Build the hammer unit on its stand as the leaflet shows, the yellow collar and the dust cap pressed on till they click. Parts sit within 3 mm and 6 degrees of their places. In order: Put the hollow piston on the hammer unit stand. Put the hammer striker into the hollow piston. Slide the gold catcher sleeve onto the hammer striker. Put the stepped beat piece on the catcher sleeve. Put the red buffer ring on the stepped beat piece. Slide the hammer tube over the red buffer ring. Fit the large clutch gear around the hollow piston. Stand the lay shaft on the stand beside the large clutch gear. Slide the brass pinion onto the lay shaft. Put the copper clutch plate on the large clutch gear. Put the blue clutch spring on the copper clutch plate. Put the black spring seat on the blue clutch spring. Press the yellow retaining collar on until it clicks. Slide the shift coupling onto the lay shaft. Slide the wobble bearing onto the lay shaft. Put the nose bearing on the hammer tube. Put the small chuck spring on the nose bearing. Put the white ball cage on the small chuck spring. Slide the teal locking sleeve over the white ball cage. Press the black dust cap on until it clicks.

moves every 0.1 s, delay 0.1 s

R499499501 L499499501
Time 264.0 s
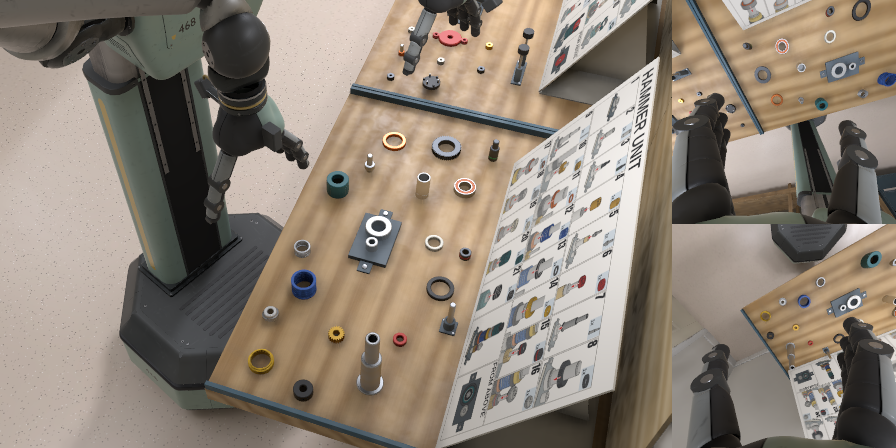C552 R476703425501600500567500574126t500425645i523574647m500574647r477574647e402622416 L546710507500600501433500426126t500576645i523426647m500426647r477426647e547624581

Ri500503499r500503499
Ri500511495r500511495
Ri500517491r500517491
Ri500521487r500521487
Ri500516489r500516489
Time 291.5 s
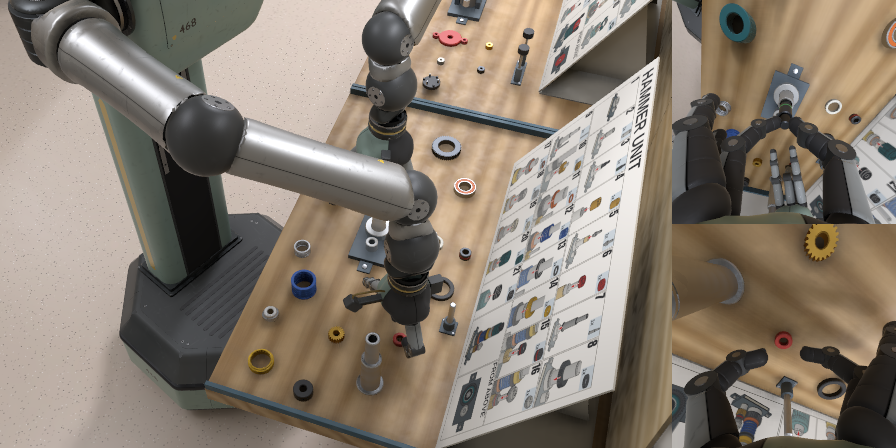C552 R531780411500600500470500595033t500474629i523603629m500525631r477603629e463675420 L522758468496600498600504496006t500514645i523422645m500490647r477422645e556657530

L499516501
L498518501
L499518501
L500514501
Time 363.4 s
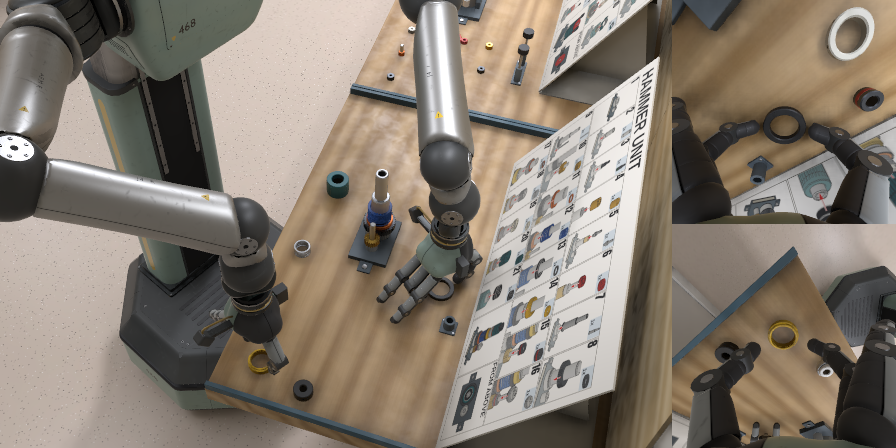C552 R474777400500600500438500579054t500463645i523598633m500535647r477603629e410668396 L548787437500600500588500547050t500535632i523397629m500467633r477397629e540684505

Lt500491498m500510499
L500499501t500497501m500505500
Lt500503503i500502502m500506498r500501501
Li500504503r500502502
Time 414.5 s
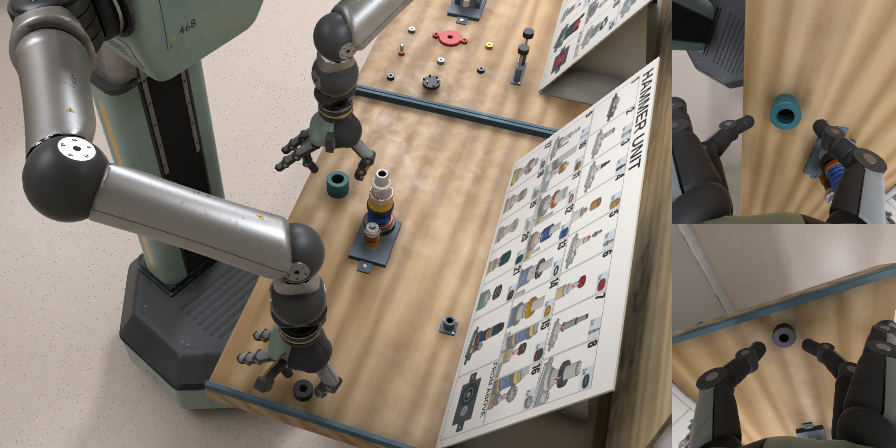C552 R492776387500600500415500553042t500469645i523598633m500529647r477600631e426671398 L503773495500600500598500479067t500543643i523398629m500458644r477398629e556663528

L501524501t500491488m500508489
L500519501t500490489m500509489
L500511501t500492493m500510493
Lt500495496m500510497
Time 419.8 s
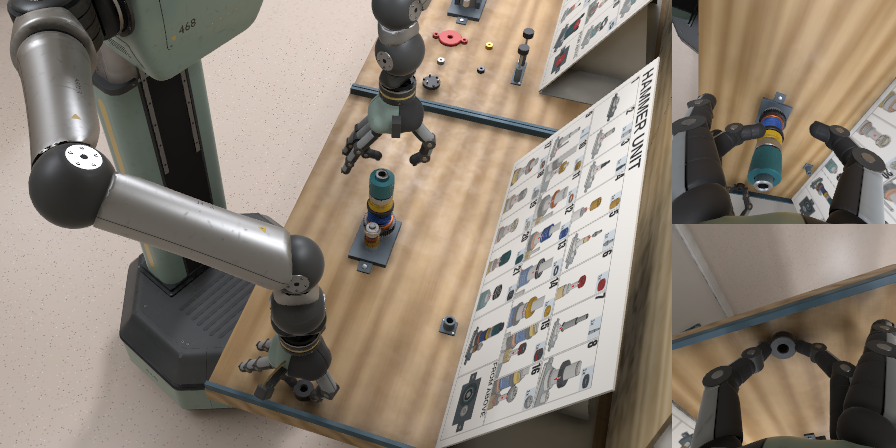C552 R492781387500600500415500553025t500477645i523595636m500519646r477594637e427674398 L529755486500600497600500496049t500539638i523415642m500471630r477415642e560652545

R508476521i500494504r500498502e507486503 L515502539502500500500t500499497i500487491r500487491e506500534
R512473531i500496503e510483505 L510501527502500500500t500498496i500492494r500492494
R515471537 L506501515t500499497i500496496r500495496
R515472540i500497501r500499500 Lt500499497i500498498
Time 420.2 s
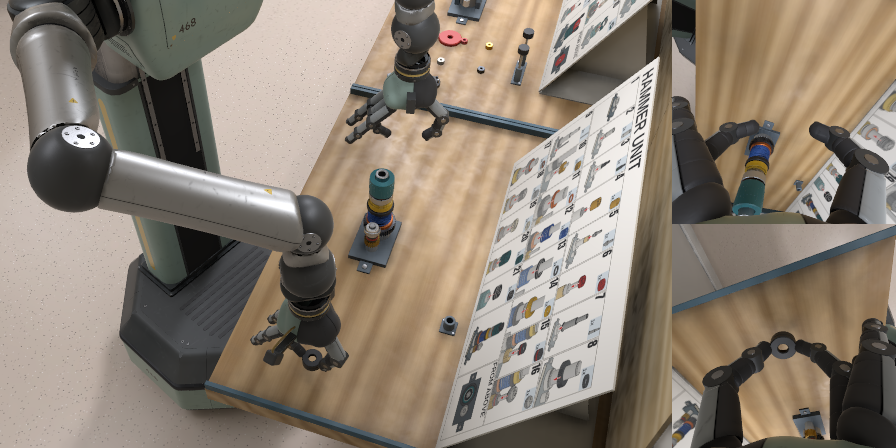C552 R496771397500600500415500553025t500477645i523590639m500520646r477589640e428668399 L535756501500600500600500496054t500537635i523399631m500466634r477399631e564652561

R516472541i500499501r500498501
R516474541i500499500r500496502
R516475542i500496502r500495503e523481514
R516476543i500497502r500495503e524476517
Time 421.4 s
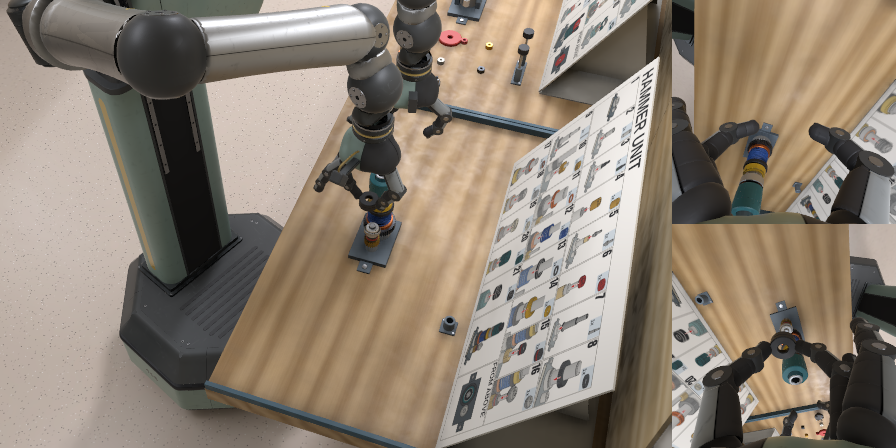C552 R519740453500600500415500553025t500477645i523580644m500520646r477579645e454645421 L536757501500600500600500496053t500537633i523398629m500465634r477397629e564653561

R513488535
R508492524
R503496511
R500498503r500501499
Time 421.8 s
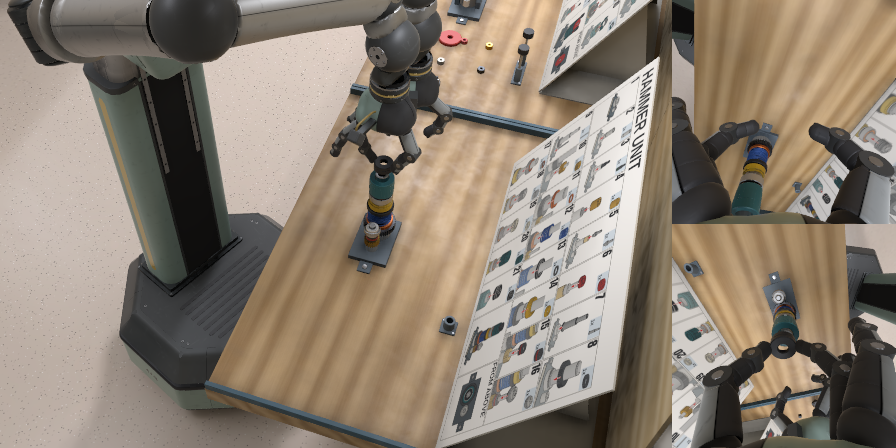C552 R524736467500600499415500553025t500477645i523578645m500520646r477578645e462641431 L536756501500600500600500496053t500537633i523398629m500465634r477397629e564653561

hold
hold
Rr500499500
hold
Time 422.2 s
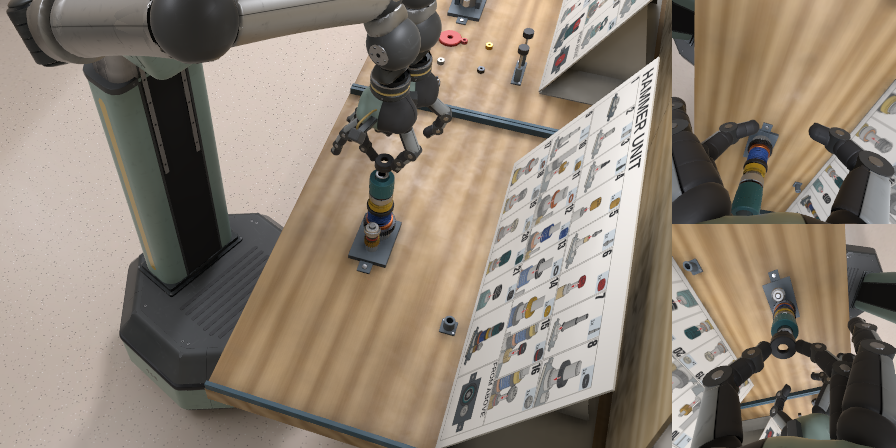C552 R524736467500600500415500553025t500477645i523578645m500520646r477579645e463641432 L536756501500600500600500496053t500537633i523398629m500465634r477397629e564653561

R498500499 L498499499
R497500498
hold
hold
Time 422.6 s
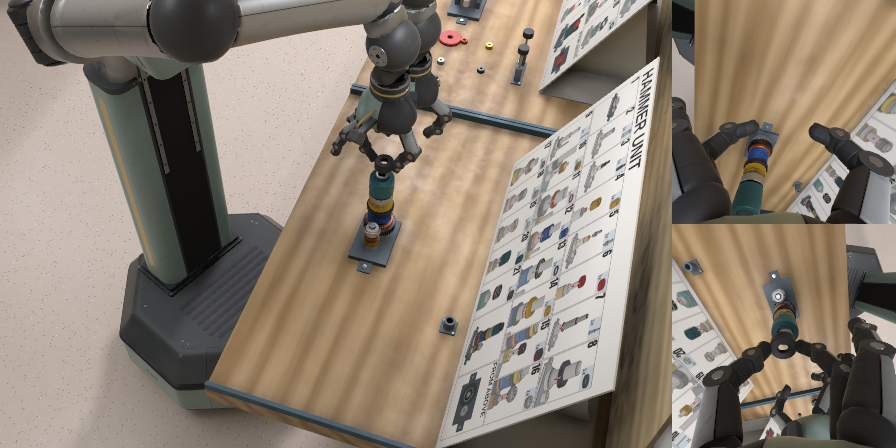C552 R524736467500600500415500553025t500477645i523578645m500520646r477578645e463641432 L536756501500600500600500496053t500537633i523398629m500465634r477397629e564653561

hold
R498504502
R498509503501500500500
R498510502
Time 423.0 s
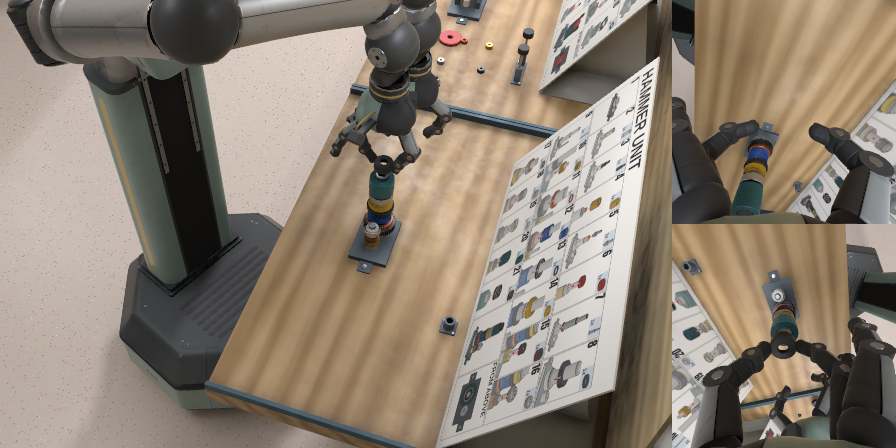C552 R524737467500600500415500553025t500477645i523578645m500520646r477577645e463642431 L536756501500600500600500496053t500537633i523398629m500465634r477397629e564653561

R498509500
R498509500
R498508500
R499504500
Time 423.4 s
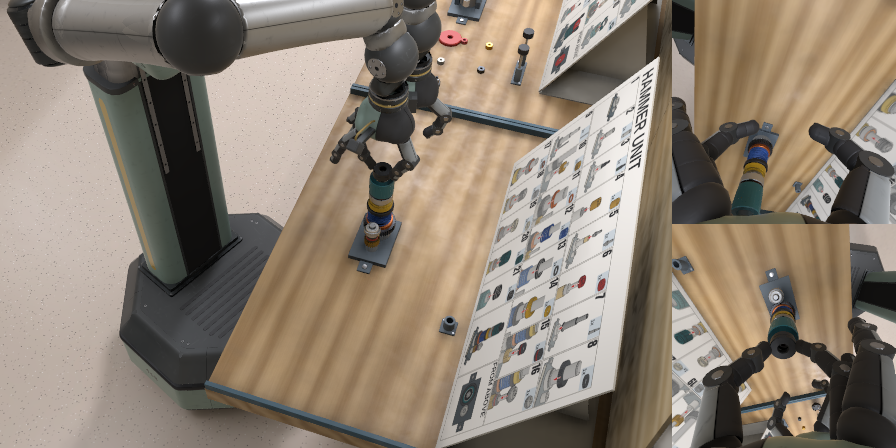C552 R524742467500600501415499553025t500477645i523578645m500520646r477577645e464645431 L536756501500600500600500496053t500537633i523398629m500465634r477397629e564653561

R499501500
hold
hold
R499501500t500526488i500502499m500464482r500502499
R499503500t500533483i500501499m500455472
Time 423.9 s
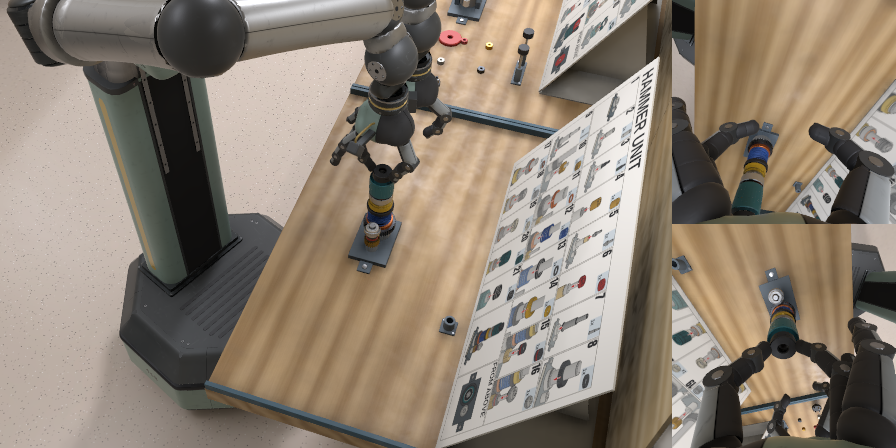C552 R524743467500600501415499553025t500477645i523578645m500520646r477577645e464646431 L536756501500600500600500496053t500537633i523398629m500465634r477397629e564653561

R498506500t500533482m500454470r500501500
R498509500i500499500
R498511501t500532483r500499501
R498513501t500531484m500453471
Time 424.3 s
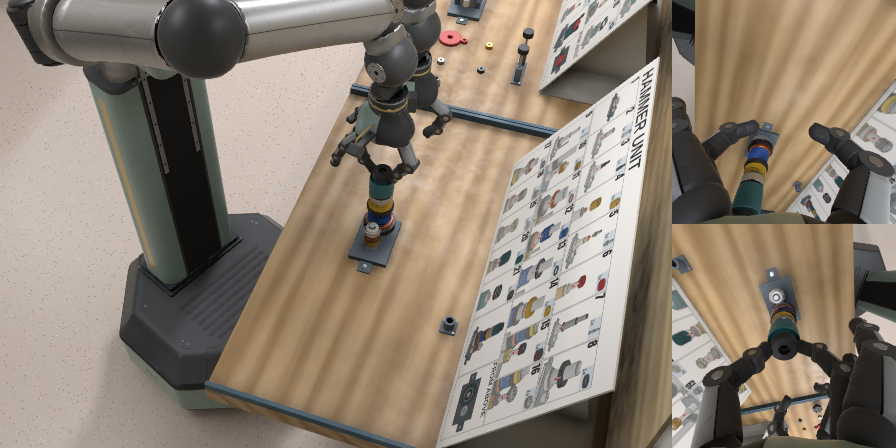C552 R524744467500600501415500553023t500479643i523578644m500520646r477579645e464646430 L535756501500600500600500496053t500537633i523398629m500465634r477397629e564653561

R497512500m500453470
hold
R498507500
R498502500
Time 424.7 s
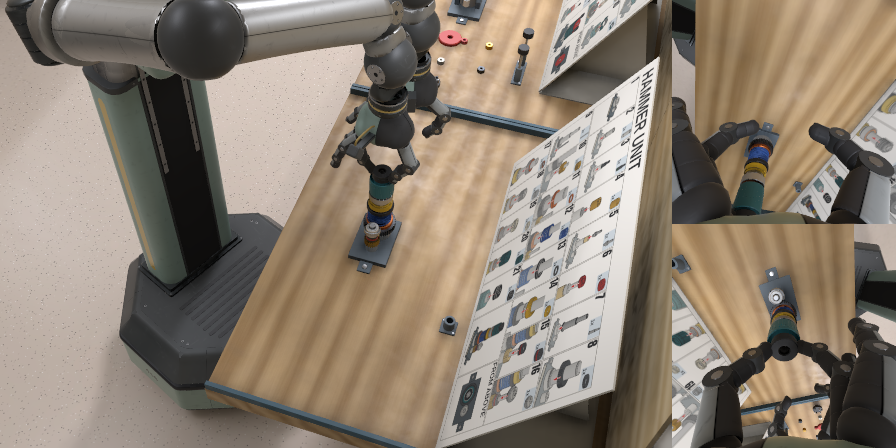C552 R524744467500600501415500553023t500479643i523578645m500520645r477578645e465647430 L535756501500600500600500496053t500537633i523398629m500465634r477397629e564653561

R498498501
R498495501
hold
R498496501
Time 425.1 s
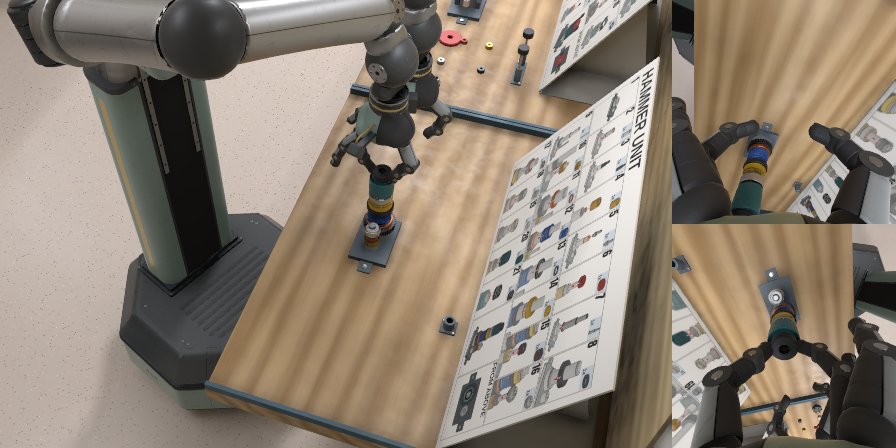C552 R524743467499600501415499553023t500479643i523578645m500520646r477578645e464646431 L536757501500600500600500496053t500537633i523398629m500465634r477397629e564653561

hold
Rm500452469
Rt500524490m500461479
R499498500t500509497m500485495
Rt500499500m500500501
R498499500m500501500
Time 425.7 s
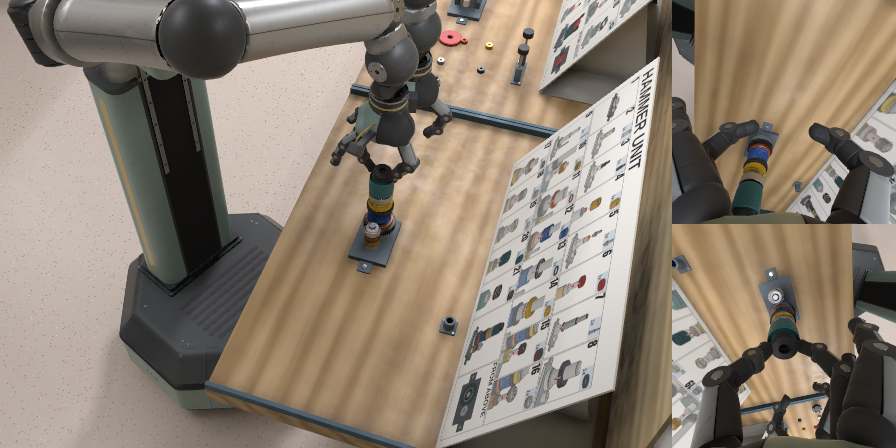C552 R524743467500600501415499553025t500478644i523578645m500521647r477578645e464646430 L536756501500600500600500496053t500537633i523398629m500465634r477397629e564652561

hold
R498499500t500500499m500500499
R498497499t500498499i500502499m500502499r500502499
R496489494t500493500i500509496m500508499r500509495
R494480487t500487501i500513493m500511500r500514492e488487495
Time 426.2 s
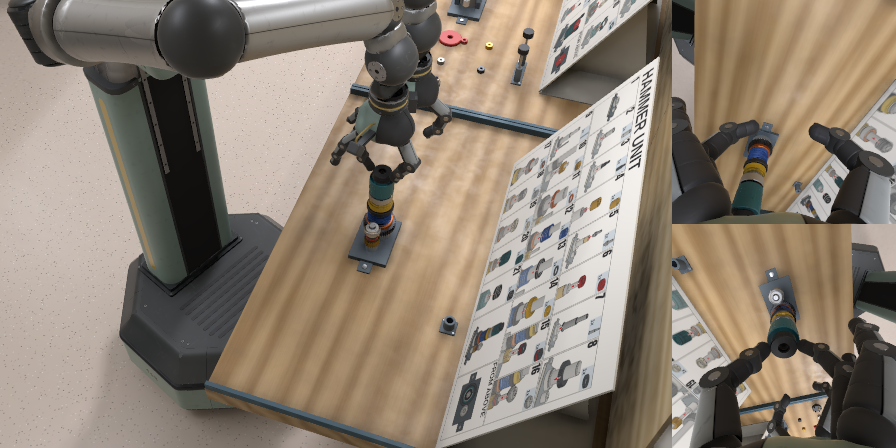C552 R524742467500600501415499553031t500475643i523579644m500524646r477579645e464646430 L536756501500600500600500496053t500537633i523398629m500465634r477397629e564653561

R491470480i500514492m500511500r500514492e482481493
R490465477t500492501i500513491r500513491e479479493
R491469480i500511492r500510492e481478498
R493478486i500509493r500508494e486480503
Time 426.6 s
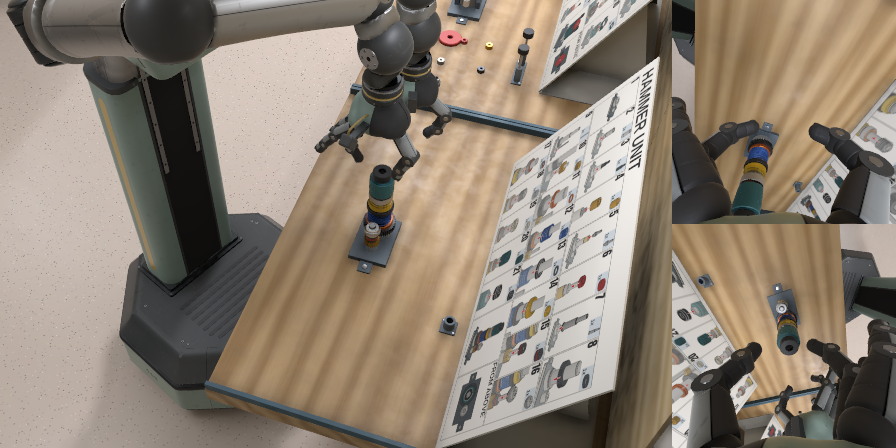C552 R521729458500600501415500553053t500464644i523595635m500535646r477596635e457638427 L535756501500600500600500496053t500537633i523398629m500465634r477397629e564653561

R496488493e493488503
R498496498r500503497
hold
hold
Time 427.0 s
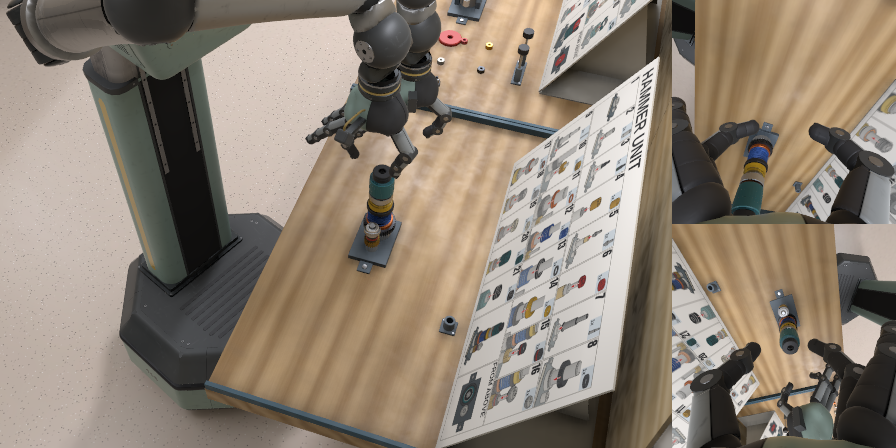C552 R520725456500600501415499553055t500463645i523602630m500536646r477601630e452632428 L536756501500600500600500496053t500537633i523398629m500465634r477397629e564653561

hold
hold
hold
hold
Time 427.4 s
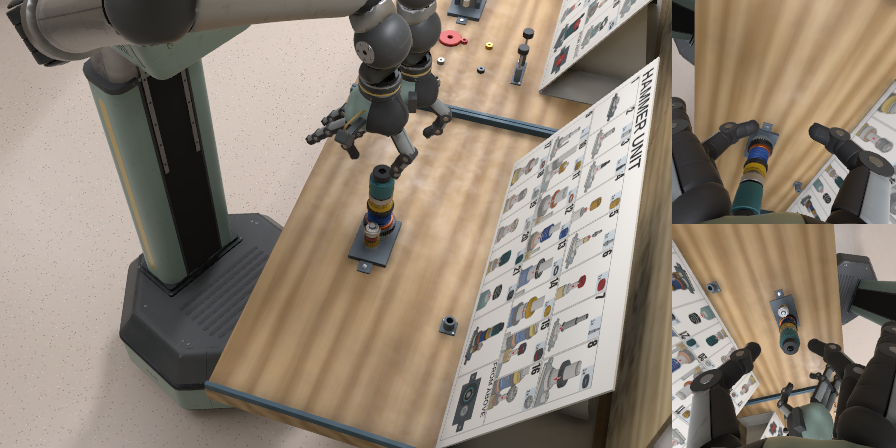C552 R520725456500600501415499553055t500463645i523602630m500536646r477602629e453632428 L535756501500600500600500496053t500537633i523398629m500465634r477397629e564653561

hold
hold
hold
hold
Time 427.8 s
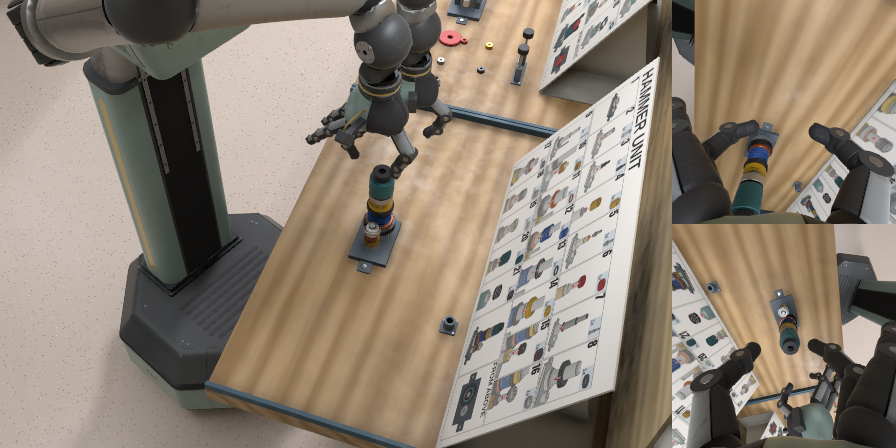C552 R520725456500600501415499553055t500463645i523602630m500536646r477602629e453632428 L536756501500600500600500496053t500537633i523398629m500465634r477397629e564653561

done
